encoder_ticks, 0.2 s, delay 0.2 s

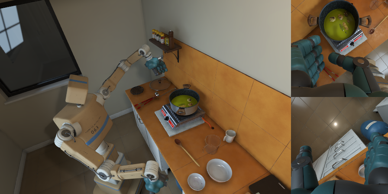R joints 57 16 61 18 -116 -81, 662 -241 162, 0 0 -100, 0 100 0, 156, tips 0 -96 181, 43 93 184, 14 93 184, -14 93 184, -43 93 184. L joints 38 100 93 -86 102 -73, 469 562 512, 42 9 -90, 11 -99 -4, 20, tips 0 -15 162, 43 -60 184, 14 -60 184, -14 -60 184, -43 -60 184. Torso joints 637. Camera 905 -618 1289, -37 69 -62, 92 36 -14
2693,2232,2740,2258,733,1128,156,0,-96,181,43,93,184,14,93,184,-14,93,184,-43,93,184,2482,3182,3108,1066,3205,1223,20,0,-15,162,43,-60,184,14,-60,184,-14,-60,184,-43,-60,184,637

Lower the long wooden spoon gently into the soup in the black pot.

2692,2233,2741,2259,732,1128,156,0,-96,181,43,93,184,14,93,184,-14,93,184,-43,93,184,2540,2994,3078,957,3231,1164,19,0,-15,162,43,-60,183,14,-60,183,-14,-60,183,-43,-60,183,637
